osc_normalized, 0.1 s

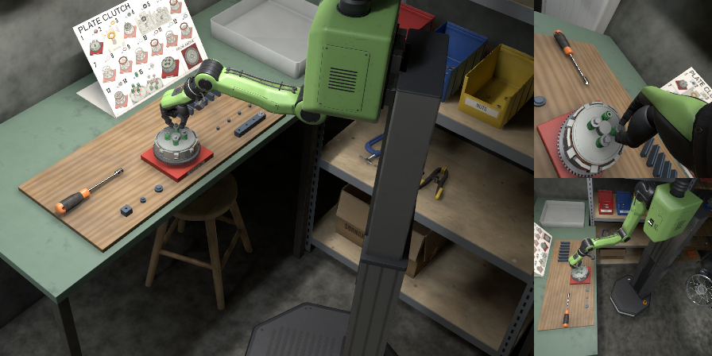R 526 -213 973, 0 -10 -99, 100 -1 0, 5, tips 13 32 125, 16 60 126, 7 44 76, -10 41 68. Base. Camera -66 1321 2317, 15 -71 -69, -97 -24 4

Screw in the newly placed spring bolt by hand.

[0.000, 0.000, 0.000, 0.000, 0.000, 0.000, 0.77, -0.001, -0.012, 0.001, -0.003, 0.010, 0.001, 0.000, 0.000, 0.000, 0.000, 0.000, 0.000, 0.000, 0.000, 0.000]
